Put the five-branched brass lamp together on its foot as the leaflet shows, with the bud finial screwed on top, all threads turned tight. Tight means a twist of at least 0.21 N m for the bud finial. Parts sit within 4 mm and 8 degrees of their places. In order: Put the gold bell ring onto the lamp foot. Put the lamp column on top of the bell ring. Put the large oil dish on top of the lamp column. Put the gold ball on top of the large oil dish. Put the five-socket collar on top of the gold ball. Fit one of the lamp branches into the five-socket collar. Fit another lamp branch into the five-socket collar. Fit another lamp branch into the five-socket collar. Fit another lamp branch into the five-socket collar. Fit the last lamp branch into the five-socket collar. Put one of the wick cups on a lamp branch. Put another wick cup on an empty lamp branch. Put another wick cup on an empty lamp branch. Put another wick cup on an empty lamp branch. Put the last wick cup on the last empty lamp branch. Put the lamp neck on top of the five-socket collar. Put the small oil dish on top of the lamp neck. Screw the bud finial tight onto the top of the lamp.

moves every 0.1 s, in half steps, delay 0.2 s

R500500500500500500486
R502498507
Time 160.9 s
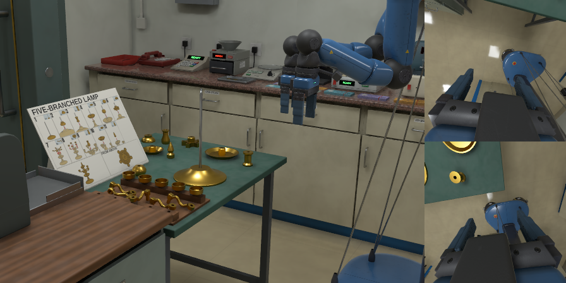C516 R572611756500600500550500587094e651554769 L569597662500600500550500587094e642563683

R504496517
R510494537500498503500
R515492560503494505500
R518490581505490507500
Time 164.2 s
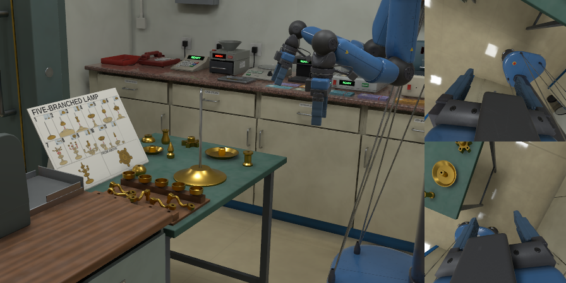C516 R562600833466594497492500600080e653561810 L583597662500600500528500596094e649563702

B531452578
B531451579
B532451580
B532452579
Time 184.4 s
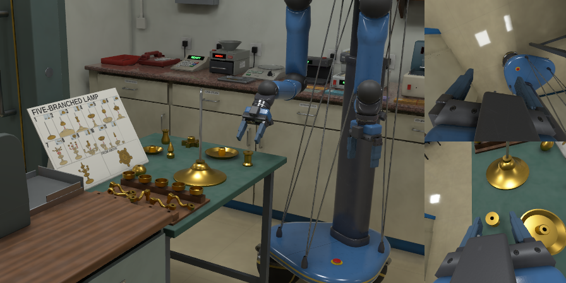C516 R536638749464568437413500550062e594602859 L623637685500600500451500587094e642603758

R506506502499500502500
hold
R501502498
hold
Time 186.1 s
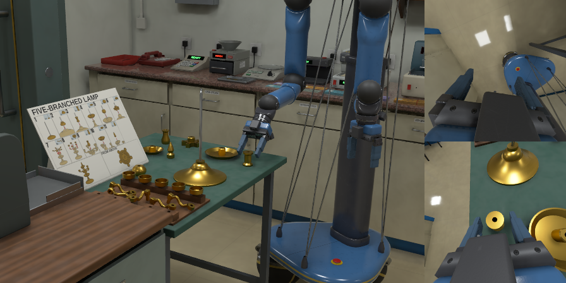C516 R533650742463567435413500550062e590603851 L623637685500600500451500587094e642603758

hold
R500498500500500500460
R500500500500500500460
R500500500500500500460
R500500500500500500460
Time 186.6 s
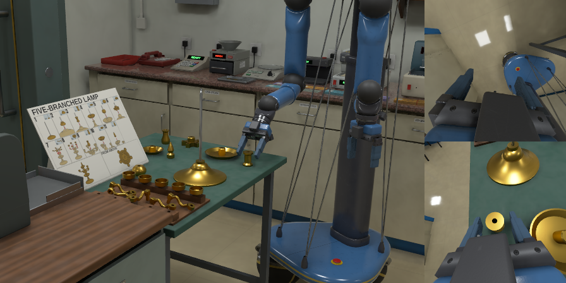C516 R533651741463567435413500550060e590603851 L623637685500600500451500587094e642603758

R500498500500500500460
R500498500500500500490
R502498501500500500490
R503492500500500500490
R504482501
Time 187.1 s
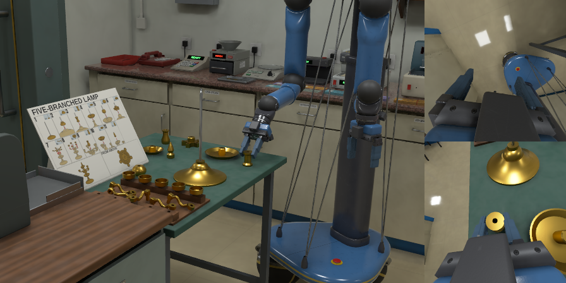C516 R533651741463567435413500550037e590603851 L623637685500600500451500587094e642603758

R503464500
R500450500
R495426496
R491408492
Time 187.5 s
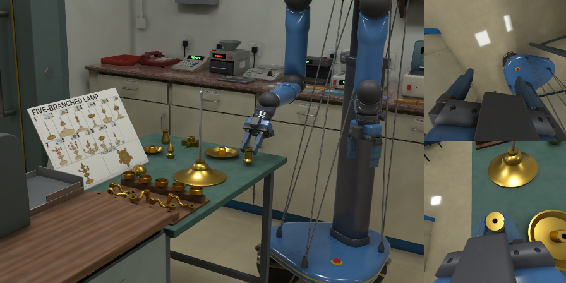C516 R534644741463567436413500550037e590603851 L623637685500600500451500587094e642603758

R486400488
R480398483
R476398479
R471400475
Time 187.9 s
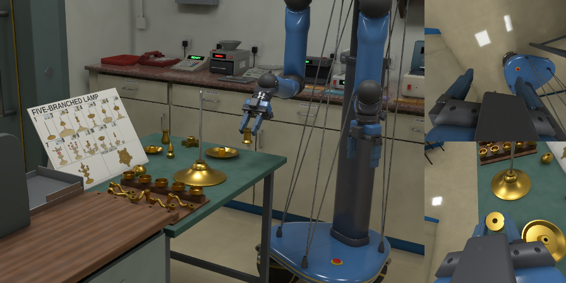C516 R531623739464567436413500550037e587603846 L623637685500600500451500587094e642603758

R465402473
R462404470
R459408465
R454412464
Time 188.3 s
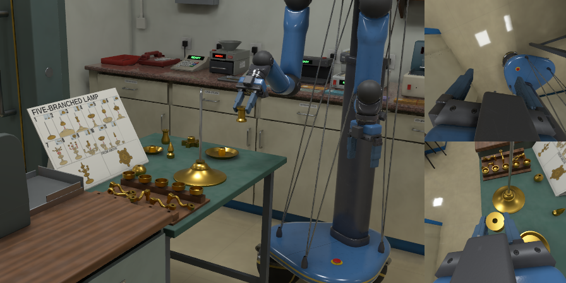C516 R523602733464567436413500550037e579602832 L623637685500600500451500587094e642603758

R451416461
R448418459
R445422456
R442428454499500502500
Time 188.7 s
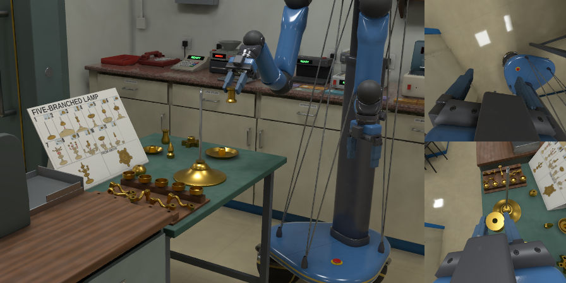C516 R513584725464567436413500550037e567595815 L623637685500600500451500587094e642603758

R438438450
R436446448
R441462452
R447478460
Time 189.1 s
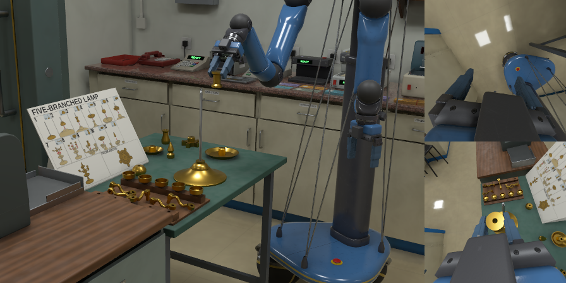C516 R499570713463567436413500550037e555584801 L623637685500600500451500587094e642603758

R464494472
R480504483
R492508494
R497504497
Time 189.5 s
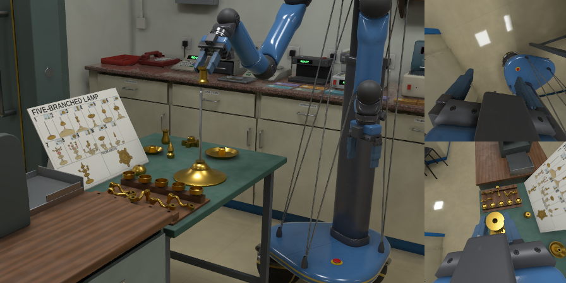C516 R490569707463567435413500550037e550577796 L623637685500600500451500587094e642603758

R500502500
hold
hold
hold
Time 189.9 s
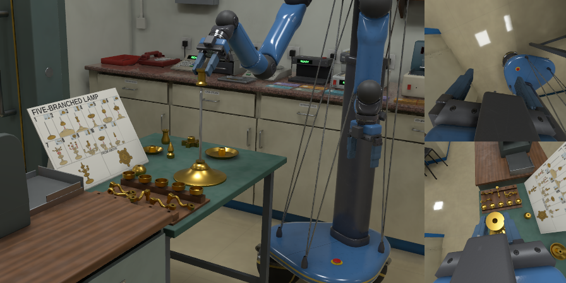C516 R490569706463567435413500550037e550577796 L623637685500600500451500587094e642603758

hold
R500500503
R500502503
R499504502
R499504502
R500506503
R500506503502500501500
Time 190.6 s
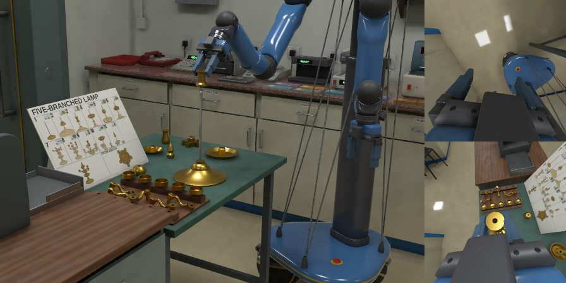C516 R490570706463567435413500550037e550578797 L623637685500600500451500587094e642603758

R502508501
R502508501
R502508501
R500508500
